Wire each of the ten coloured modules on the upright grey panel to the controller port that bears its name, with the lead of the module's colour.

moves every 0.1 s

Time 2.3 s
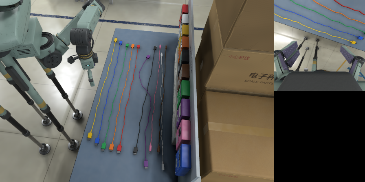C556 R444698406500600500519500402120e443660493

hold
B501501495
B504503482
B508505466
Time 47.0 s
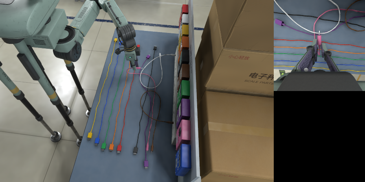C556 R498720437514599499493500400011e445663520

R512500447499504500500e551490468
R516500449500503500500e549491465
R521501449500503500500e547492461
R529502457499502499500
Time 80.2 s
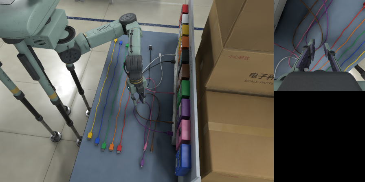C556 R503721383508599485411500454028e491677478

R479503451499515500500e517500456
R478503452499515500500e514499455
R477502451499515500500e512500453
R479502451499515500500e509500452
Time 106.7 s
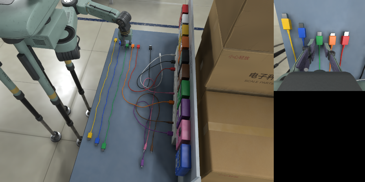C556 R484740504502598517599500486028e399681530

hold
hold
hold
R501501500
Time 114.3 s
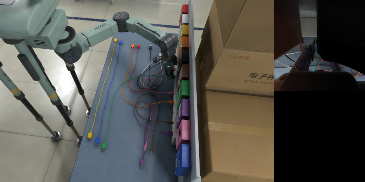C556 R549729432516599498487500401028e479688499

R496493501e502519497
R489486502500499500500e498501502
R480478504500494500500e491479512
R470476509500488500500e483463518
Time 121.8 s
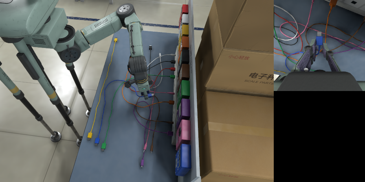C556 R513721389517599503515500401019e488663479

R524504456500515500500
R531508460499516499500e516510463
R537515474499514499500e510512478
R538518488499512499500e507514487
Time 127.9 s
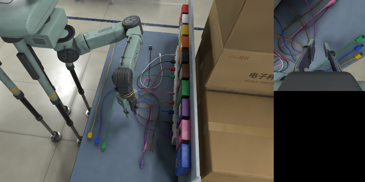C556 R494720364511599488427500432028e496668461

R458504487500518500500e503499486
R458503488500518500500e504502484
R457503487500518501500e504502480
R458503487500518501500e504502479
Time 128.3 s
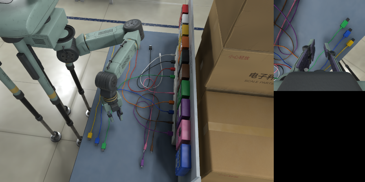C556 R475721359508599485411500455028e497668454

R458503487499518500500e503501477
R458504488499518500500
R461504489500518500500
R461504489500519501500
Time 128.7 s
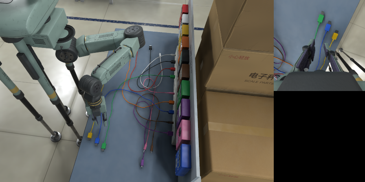C556 R455723353503598483401500484028e498669443

R462506489500518501500
R468513490500518500500e500505474
R476520492500516500500
R486522496500511501500
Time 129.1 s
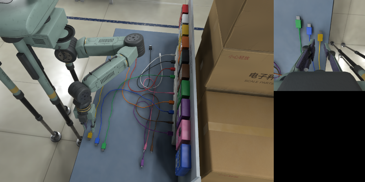C556 R442730349498599483400500510028e498672431

R496520499499506501500
R500512500499503500500
hold
R500500500
hold
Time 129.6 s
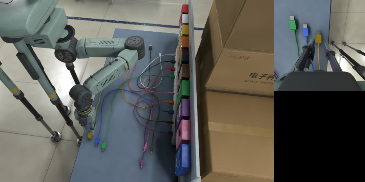C556 R441734349498598482401500513028e499676431

hold
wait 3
R501507499
R502514499
R502515499
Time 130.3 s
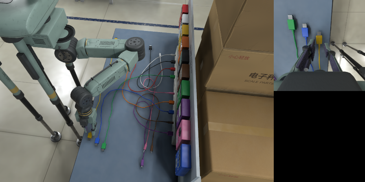C556 R442737349498598483401500513028e499677431

R501512500
R499506500
R500502500
Re499497499
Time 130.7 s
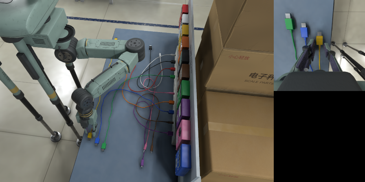C556 R442740349498598482401500513028e499679431

R500501500500500500472
hold
hold
R499501500
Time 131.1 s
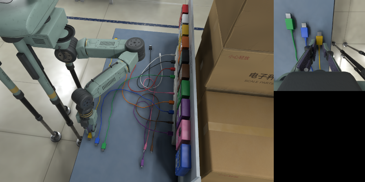C556 R442740349498598482401501513020e499678431

hold
hold
hold
hold
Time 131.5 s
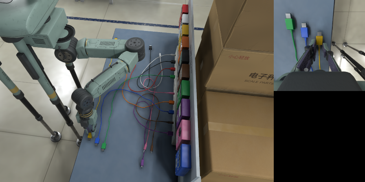C556 R442740349498598482401501513019e499678431

R499489500500499501500
R500476501500497501500
R507466505500491500500
R513465511501485500500e498478516
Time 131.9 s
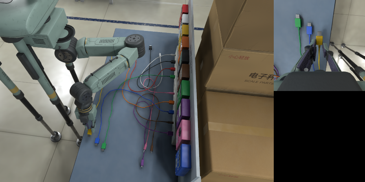C556 R443731350499598482400500507019e499674432

R523474520501482500500e499482532
R532487528500482500500e498493544
R538494534500482500500e497501553
R539497535500482500500e493502552
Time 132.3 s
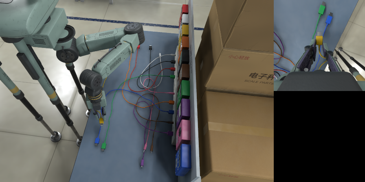C556 R456723361503598482402500480019e498670450

R541499536501481500500e490502553
R541499536501482500500e487502550
R541499536501482499500
R541499536501482499500
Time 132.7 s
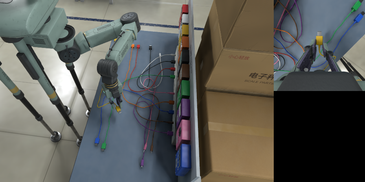C556 R477723379508598485414500450019e492672474

R540498536500482500500
R542498537500481500500
R541498536501482499500e480499533
R540499536501482499500e480498529
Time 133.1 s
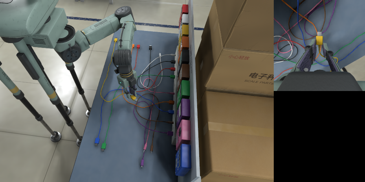C556 R495722395512598488431500428019e484674490

R541498536501482500500e482500525
R541498535500482500500e484501520
R541499535500482499500e486501516
R540500534501482499500e489499512
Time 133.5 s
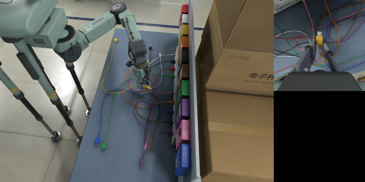C556 R513721411515598491454499411019e477674500

R543503530501481500500e494499507
R545507524500481500500e501501499
R545514512500482499500e509504491
R541519501501485499500e515505484
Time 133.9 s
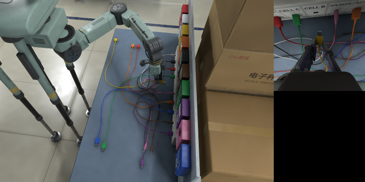C556 R531724419516599495477499403019e477675500

R532516497501490499500
R523509496500495499500
R511503497
R503501498500500499500
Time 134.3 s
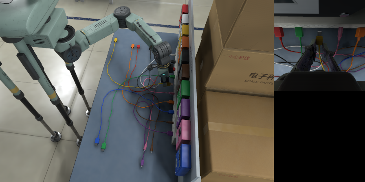C556 R541729418517599498487500401019e481677495

hold
hold
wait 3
R499500499
hold
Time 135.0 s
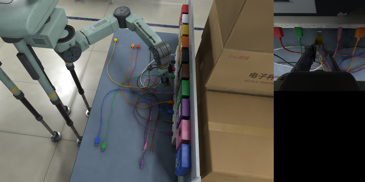C556 R541729418517598498487500401019e481677495

hold
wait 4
R502500500
R504500500
R505500500500499499500
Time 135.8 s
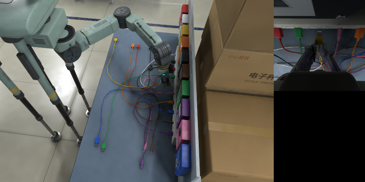C556 R541729418517598498487500401019e482677494

R506500500
R506500500
R505500500
R505500499500500499500
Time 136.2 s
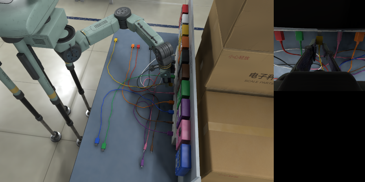C556 R544729418518598498487500401019e482677493

R506500499500500498500
R507500499
R508500499499500498500
R507500499499500498500
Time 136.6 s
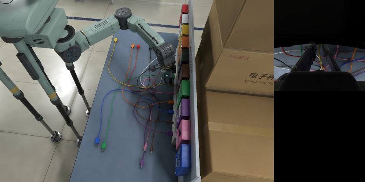C556 R546729417519598498487500401019e483678493

R509500499
R511500499
R510500499
R507500499500500497500
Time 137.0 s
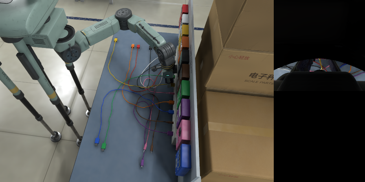C556 R547729417518598498487500401019e484678492

hold
hold
R503500500499500499500
R500499500500500501500e499497501
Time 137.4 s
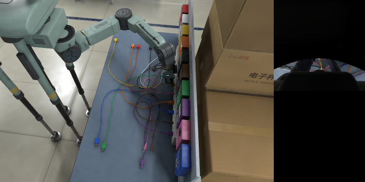C556 R547729417518598498488500401019e484678492

R499499500500500501500e500495499
hold
hold
hold
R499499500500500501510
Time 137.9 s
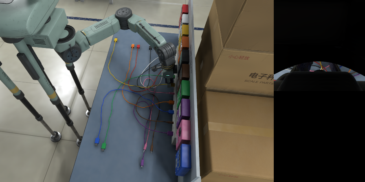C556 R547729417518598498488500401019e484677492

R499499500500500501509
hold
hold
hold
hold
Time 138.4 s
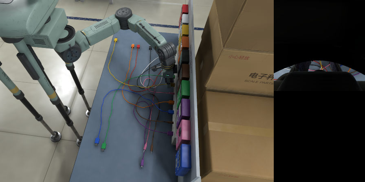C556 R547729417517599498488500401028e484677491

R493491501
R485481502500497500500
R480478504500491500500
R478481506500485500500
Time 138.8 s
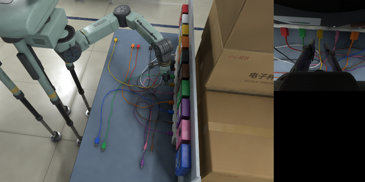C556 R541722418517598499494500400028e481674494

R482486513500483501500e489487511
R488490521499482501493
R494494527499482501500
R498497528500482501500
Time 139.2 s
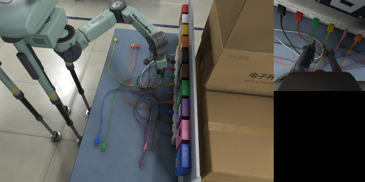C556 R535718426517599502521499402024e476670500

R501499529500482501500
R503499530500482500500e488497511
R503500532500482500500e487495511
R503500533500482501500e487497511
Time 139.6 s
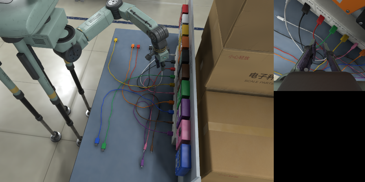C556 R536717438515599506544499410021e470669505

R503501533500483501500e487499511
R502501533500483500500e488499510
R502500533500482500500e488499510
R503500533500482500500e489498508
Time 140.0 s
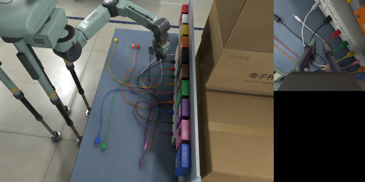C556 R537717453512599509566499425021e465668510

R503501533500482501500
R503501532500482501500
R503501531500482500500
R502502529500483500500
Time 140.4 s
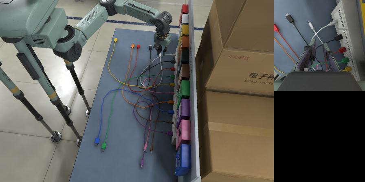C556 R539718469508599512586499449021e461669513

R502504529500482500500e494499504
R502506526500482500500e495498503
R502511524500482500500
R502517520500483500500
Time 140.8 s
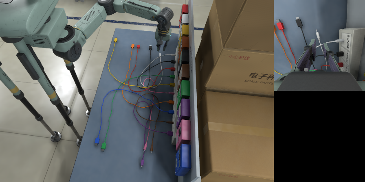C556 R540721481504599513597500475021e458669515

R501523511500483500500
R500527504500484501500
R500526500501489501500
R500520500501494500500
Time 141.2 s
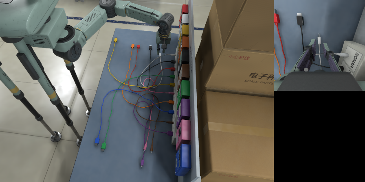C556 R540732484500599514600501497021e459675515

R499511500e499502501
R500503500
hold
hold
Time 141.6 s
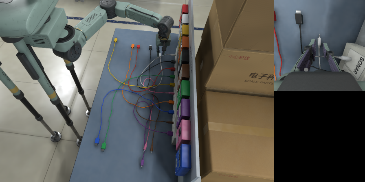C556 R540735484500599514600500499021e459676515

hold
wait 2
R499507498500501500500
R499513496
R500514497500501500500
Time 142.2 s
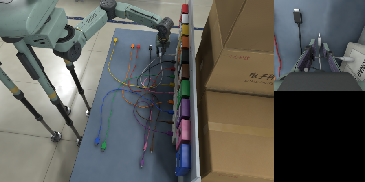C556 R540737483500599514600500498021e460677515

R500511497
R500507498
hold
hold
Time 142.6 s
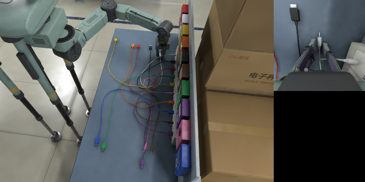C556 R540740482500599514600500498021e460679515

R500501500500500500479
hold
hold
hold
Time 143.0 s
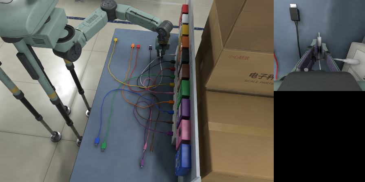C556 R540740482500599514600500498012e460679515

hold
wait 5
R501501501
hold
hold
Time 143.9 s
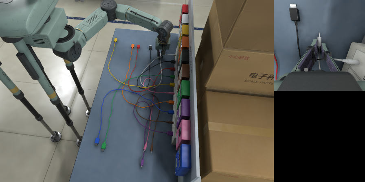C556 R540740482500599514600500498011e460679515

R500491502500501499500
R500482503500503499500
R499480506499508500500e495490502
R498485509500514501500e491490504
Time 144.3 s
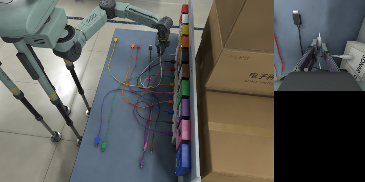C556 R540734484502599514600500492011e458676516

R497487510500517500500e490493505
R497486511500518500500e488494506
R498486512500518500500
R498487512500518500500
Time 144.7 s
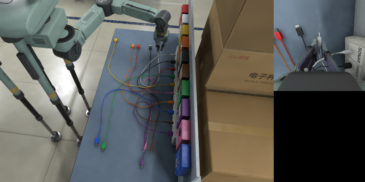C556 R539728489505599513594500465011e454674518

R498486511500518500500
R498486509500518500500
R499485509500518500500
R500484508500518500500e494494502
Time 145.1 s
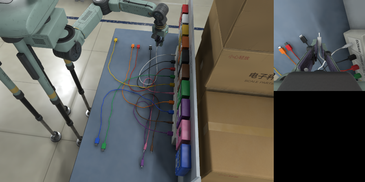C556 R538722493509599511580499440011e450673520

R500484507501518501500e495493501
R500484506501518500500e495493501
R500484505500517500500e496495501
R501483504500518500500e497494500
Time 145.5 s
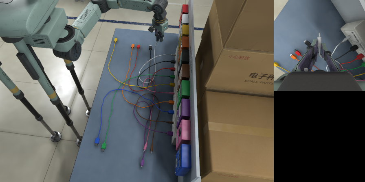C556 R538715496511599509561500421011e448670521

R502483503500519500500
R502483502500518500500
R502483502500518500500
R502485502500518500500
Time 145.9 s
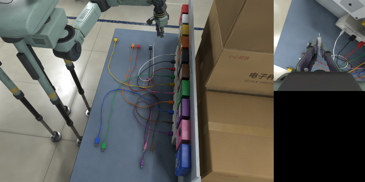C556 R539708497513599506540500408011e447668521

R503486501500518500500
R504486500500518500500e504494497
R505486500500518500500
R508487500500518500500
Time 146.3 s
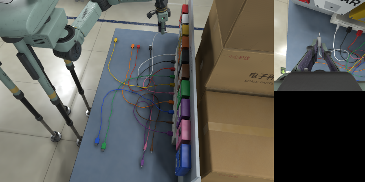C556 R541701497514599501510500400011e449666520

R516491499500517500500
R525496497500515500500
R525501496501510500500
R519504497501504499500e516497490
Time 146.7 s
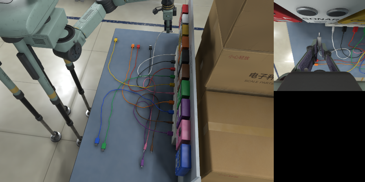C556 R548699496513599498489499401011e457667515

R510502499e508497495
R503500500
hold
R500500500
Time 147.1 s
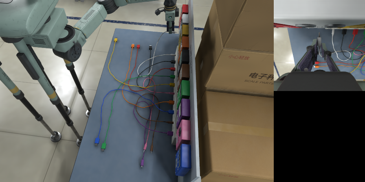C556 R552699496514599498487500401011e459666514

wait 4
R501500500
R504500499500501501500
R505500499
R506500498
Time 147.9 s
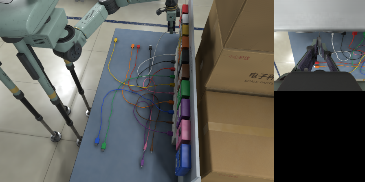C556 R553699495513599498486500401011e461666512

R505500499
R505500499
R506500499500500499500
R506500498500500498500
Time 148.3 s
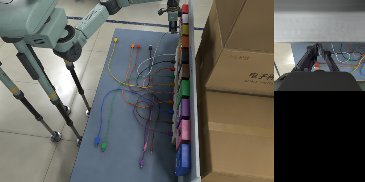C556 R556699495514599498486500401011e463666511

R506500498
R507500498500500498500
R508501497
R508500497
